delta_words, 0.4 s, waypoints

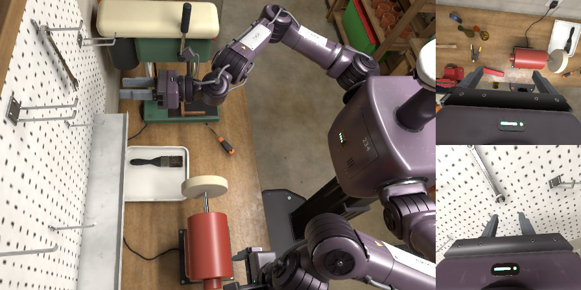R -152 601 454, -100 0 -7, -6 39 92, 45. L 125 695 31, -26 97 -3, -9 0 100, 110. Camera 2122, 9 88 46, 99 -11 0

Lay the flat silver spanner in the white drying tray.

R left 18 up 62 near 8 tipaway 19 cw 2 tipleft 21 L right 0
